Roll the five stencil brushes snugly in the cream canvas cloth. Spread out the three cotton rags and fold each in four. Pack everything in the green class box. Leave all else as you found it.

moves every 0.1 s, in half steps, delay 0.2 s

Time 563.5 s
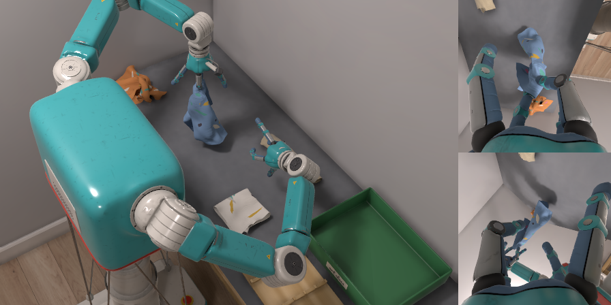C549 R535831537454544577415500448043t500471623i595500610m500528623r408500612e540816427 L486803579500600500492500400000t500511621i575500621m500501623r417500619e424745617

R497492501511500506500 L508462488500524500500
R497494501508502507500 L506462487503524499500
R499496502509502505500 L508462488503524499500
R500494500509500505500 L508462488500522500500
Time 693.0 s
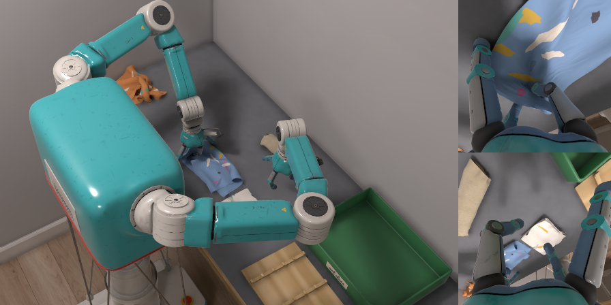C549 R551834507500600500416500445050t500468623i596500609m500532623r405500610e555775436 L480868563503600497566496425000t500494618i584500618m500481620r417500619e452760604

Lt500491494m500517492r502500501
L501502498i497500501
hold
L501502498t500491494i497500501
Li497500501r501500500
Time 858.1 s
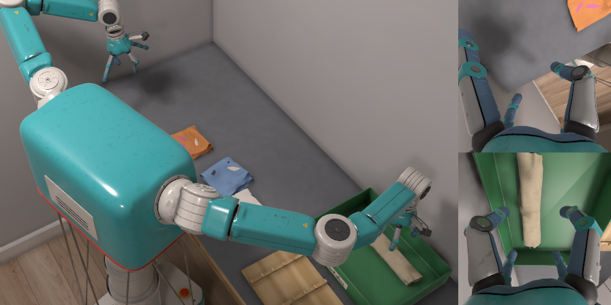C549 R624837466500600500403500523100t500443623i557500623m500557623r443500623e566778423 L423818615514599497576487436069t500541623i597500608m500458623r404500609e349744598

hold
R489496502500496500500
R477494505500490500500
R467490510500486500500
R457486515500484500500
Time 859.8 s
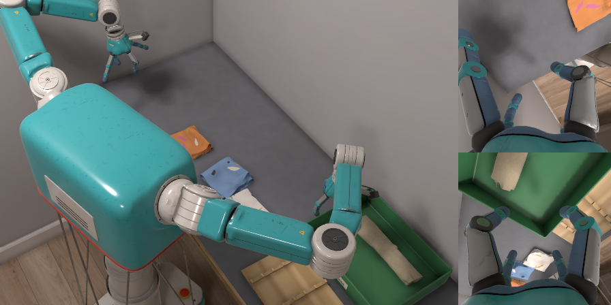C549 R583829482501600500407501463100t500443623i557500623m500557623r443500623e563772412 L423818615514599497576487436069t500541623i597500608m500458623r404500609e349744598

R443496518502474501500
R452496515499478502500
R463496510499484502500
R472496507500488500500
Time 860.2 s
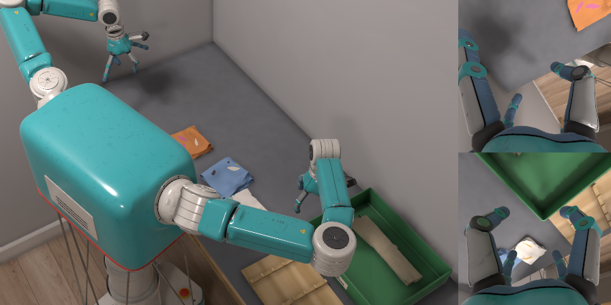C549 R569829487501600501417501444100t500443623i557500623m500557623r443500623e564773415 L423818615514599497576487436069t500541623i597500608m500458623r404500609e349744598

R484496505
hold
hold
R501498498
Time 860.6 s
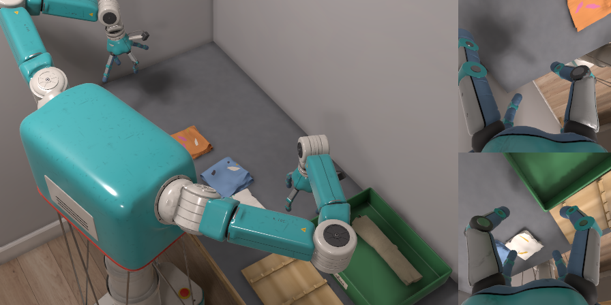C549 R562829489500600500423501436100t500443623i557500623m500557623r443500623e564774417 L423818615514599497576487436069t500541623i597500608m500458623r404500609e349744598

hold
hold
B500500505
B500500518
B500500537
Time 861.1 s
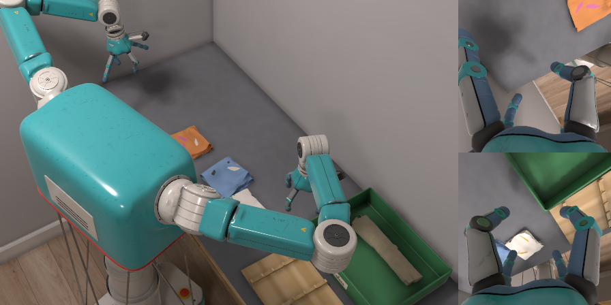C549 R563829489500600500423500436100t500443623i557500623m500557623r443500623e564774417 L423818615514599497576487437069t500541623i597500608m500458623r404500609e349744598

R497496501 L496498499 B500501552
L496498501 B500502556
B500503551
B500505538
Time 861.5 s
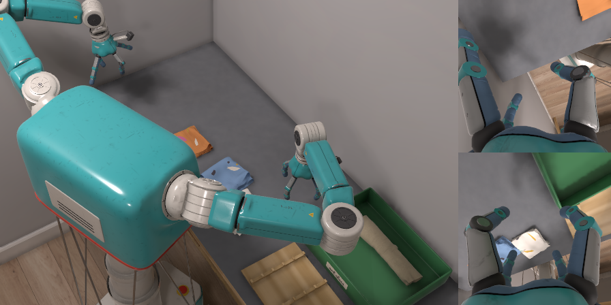C549 R561829503500600500430501428100t500443623i557500623m500557623r443500623e570774429 L408818613514599498583487445069t500541623i597500608m500458623r404500609e339744590

L503498499 B500506518
hold
R499498496 L503496499
hold
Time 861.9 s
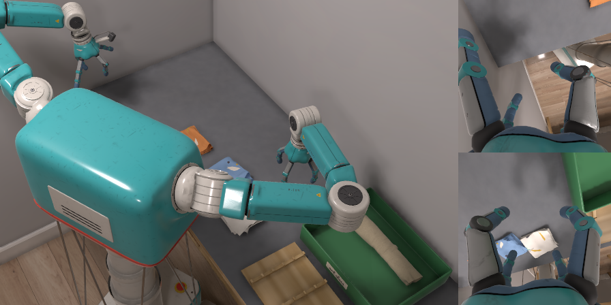C549 R560829514500600500437500422100t500443623i557500623m500557623r443500623e576774444 L398818610514599499587487453069t500541623i597500608m500458623r404500609e329744578

hold
hold
hold
hold
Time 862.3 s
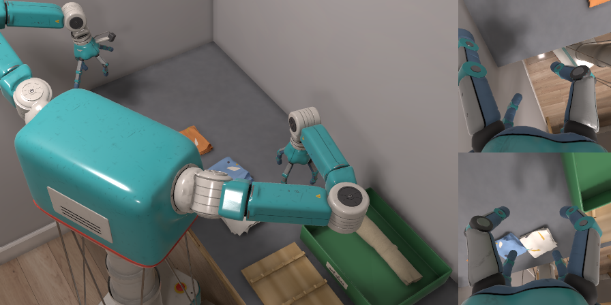C549 R559829513500600500437500422100t500443623i557500623m500557623r443500623e575774443 L398818610514599500587487453069t500541623i597500608m500458623r404500609e329744578

Rt500499500i501500500m500501500r498500500 B500500500
Rt500496501i510500499m500504501r489500499
Rt500491501i523500495m500510501r477500495
Rt500487500i534500488m500513500r467500488
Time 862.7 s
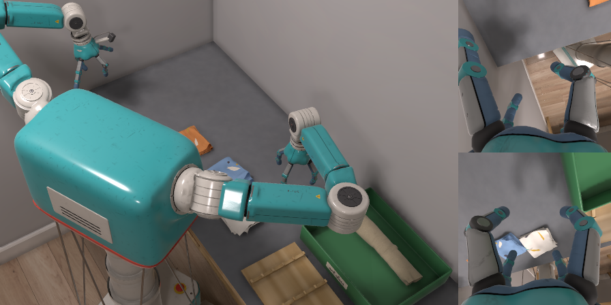C549 R559829513500600500437500422101t500443623i558500623m500557623r442500623e575774442 L397818609514599499587487453069t500541623i597500608m500458623r404500609e328744578

Rt500492500i525500490m500511499r476500490
Rt500494499i514500492r485500492
Rt500497500i507500494r494500496
Rm500501500r494500496
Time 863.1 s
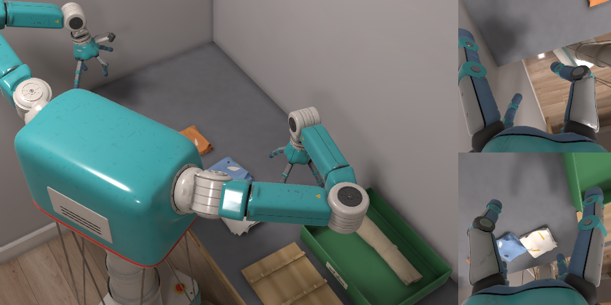C549 R559829513500600500437500422126t500430623i590500613m500571623r411500614e575774443 L397818610514599500587487453069t500541623i597500608m500458623r404500609e328744578

Rt500499500i504500497 L500498500
R496498501500498500500t500509500m500491500
R487498508500496500500t500512500m500487500
R477500517500490500500t500511500m500488500
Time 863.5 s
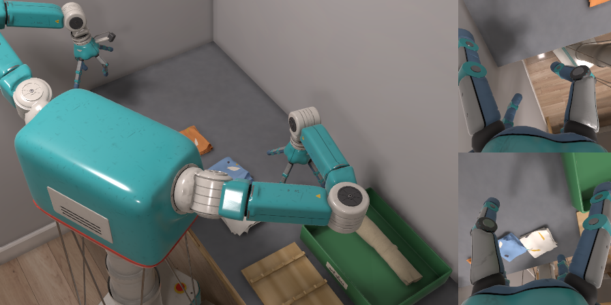C549 R559829513500600500437500422126t500428623i596500609m500573623r405500609e575774443 L397818610514599500587487453069t500541623i597500608m500458623r404500609e328744578

R467500527500486500500t500508500m500489500
R457502534500482500500t500506500m500488500
R445504542500478500500t500505500m500488500
R439504549500476500500t500506500m500489500
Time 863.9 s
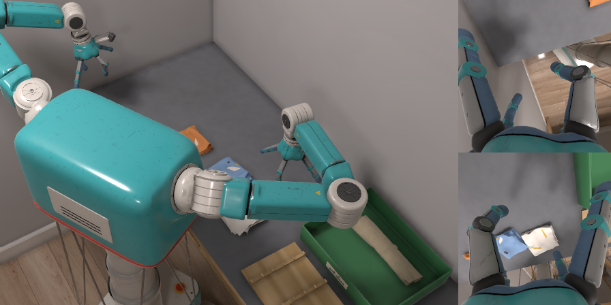C549 R554829518500600500444500417101t500442624i596500608m500557623r405500610e576777448 L397818610514599500587487453069t500541623i597500608m500458623r404500609e328744578

R436504552500474500500t500507500m500488500
R435504554500472500500t500508500m500488500
R433504553501472498500t500508500m500488500
R433504553502474501500t500508500m500488500
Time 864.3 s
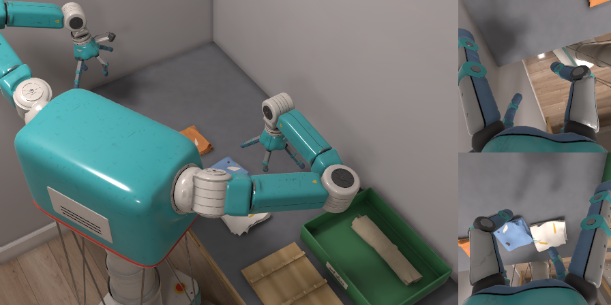C549 R541831529500600500460500408079t500450624i596500608m500543623r405500610e574782463 L397818610514599500587487453069t500541623i597500608m500458623r404500609e328744578

R433504553502474501500t500507500m500488500
R433506553500472500500t500512500m500489500
R433506553500472500500t500512500m500494500
R433508553500472500500t500513500m500496500
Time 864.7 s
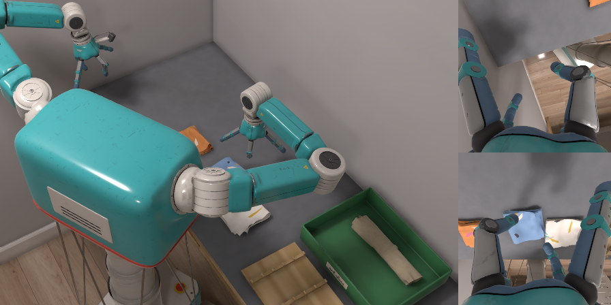C549 R526833541500600500480500402056t500459624i596500608m500529624r405500610e568787481 L397818610514599500587487453069t500541623i597500608m500458623r404500609e328744578

R432512550502474501500t500503499m500495499
R432516549502474501500t500507497i498500501m500488495r500500499
R432518549502474501500t500502499i499500500m500498499r498500498
R431518548500476500500t500508498i498500501m500493497r499500499
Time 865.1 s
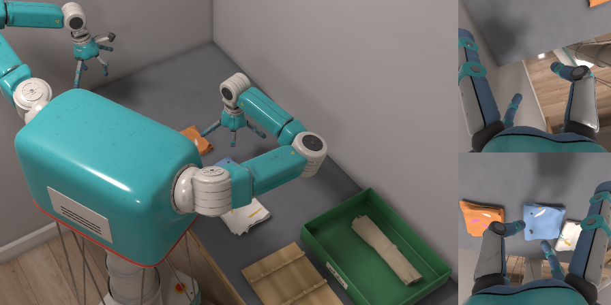C549 R512836553500600500500500400037t500471623i596500608m500522623r405500610e559789496 L397818610514599500587487453069t500541623i597500608m500458623r404500609e328744578

R431518548500476500500t500511497i497500503m500489495r501500501
R431520546502474501500t500512496i496500503m500486493r504500503
R431518546502474501500t500496502i502500498m500508503r497500497
R431522548502474501500t500493504m500514506
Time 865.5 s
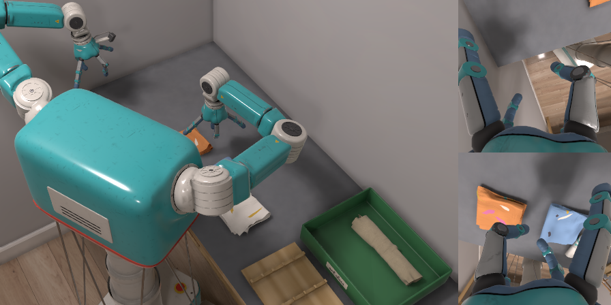C549 R498840564500600499519499402016t500482620i594500611m500511618r407500612e546790509 L397818610514599500587487453069t500541623i597500608m500458623r404500609e328744578

R433526547500474500500i503500498
R438534544500476500500
R446540539502476501500i501500500
R453542532502478501500
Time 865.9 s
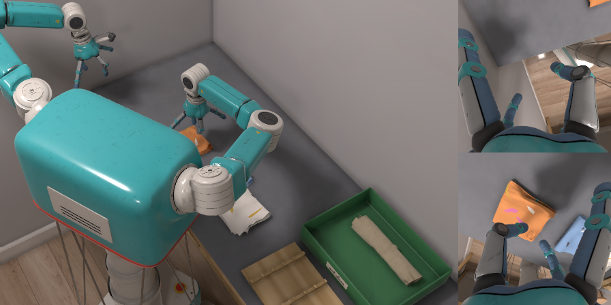C549 R483846574500600499538499407031t500477623i596500609m500521623r405500609e531791519 L397818610514599500587487453069t500541623i597500608m500458623r404500609e329744578

R461536527502482501500
R470528519502486501500
R480518514502490501500
R489510509501494498500
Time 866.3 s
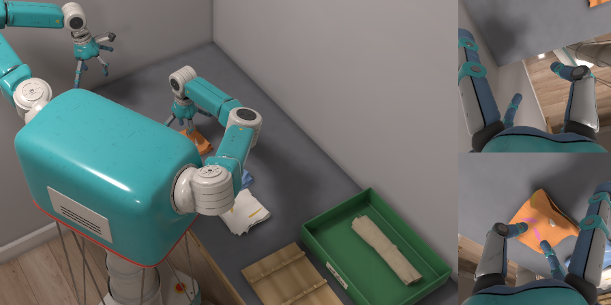C549 R474855581500600500551500414033t500477623i596500609m500523623r404500609e517793524 L398818610514599500587487453069t500541623i597500608m500458623r404500609e329744578

R495504502
hold
hold
R495498507501500503500
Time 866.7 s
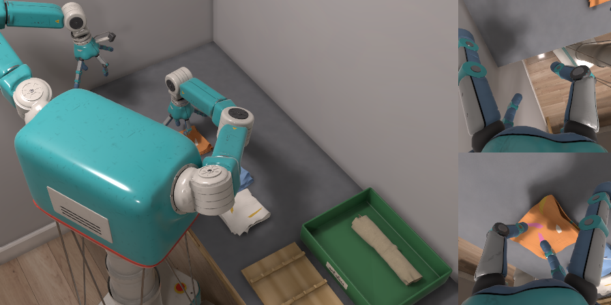C549 R472857583501600500555499416033t500477623i596500609m500523623r404500609e512793525 L397818610514599500587487453069t500541623i597500608m500458623r404500609e329744578

R493498514
R492496518504500501500
R492496516504500501500
R495498509
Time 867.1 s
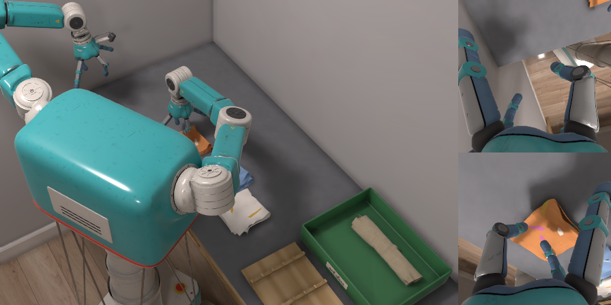C549 R472858585500600500555501416033t500477623i596500609m500523623r404500609e510793525 L398818610514599500587487453069t500541623i597500608m500458623r404500609e329744578

hold
hold
hold
R500502500 L499502497e496516501
